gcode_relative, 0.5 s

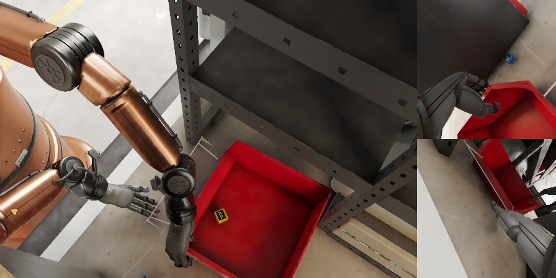R 453 138 567, 8 3 -100, 94 33 8, 22, tips 46 87 63, 22 118 84, 4 126 90, -15 122 82. L 667 119 679, 30 8 -95, -25 97 0, 30, tips 13 -17 105, 18 -60 105, 3 -60 105, -10 -61 102. Camera 780 47 1554, -24 34 -91, 82 58 0

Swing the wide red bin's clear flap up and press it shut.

T1 G91 G1 X20.9 Y2.7 Z40.4 A2.5 B-6.5 C-0.1 S22.3
T2 G91 G1 X1.5 Y0.9 Z-5.6 A0.0 B0.0 C0.0 S13.5
T2 M100 (thumb) 0.2 -7.5 0.1
T2 M100 (index) 0.0 7.4 0.1
T2 M100 (middle) 0.0 7.3 0.1
T2 M100 (ring) 0.0 6.2 0.0
